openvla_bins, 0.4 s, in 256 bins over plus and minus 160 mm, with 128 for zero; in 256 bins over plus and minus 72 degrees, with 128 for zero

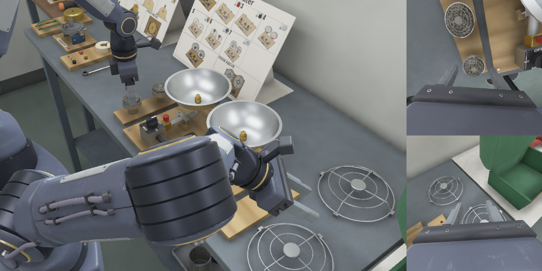R 200 129 815, 79 45 41, 3 64 -77, 54. L -209 -121 1221, 1 76 65, 26 62 -74, 74. Base. Camera 765, -1 -76 -65

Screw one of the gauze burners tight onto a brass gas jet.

128 128 128 128 128 128 126 128 143 141 129 128 128 173 128 128 128
